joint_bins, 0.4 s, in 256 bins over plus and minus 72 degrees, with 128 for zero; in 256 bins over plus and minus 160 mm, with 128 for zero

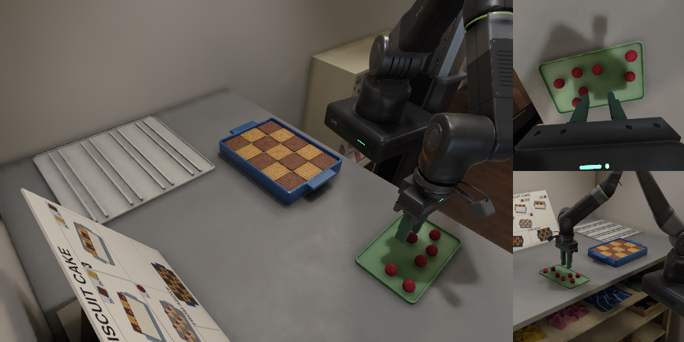R joints -58 45 85 0 49 -38, 385 402 907, 0 0 -100, 99 10 0, 34. Torso joints 487. Base. Camera 885 628 1419, -40 -66 -64, -87 49 4

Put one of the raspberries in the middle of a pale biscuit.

124 125 135 129 123 144 78 128 128 128 128
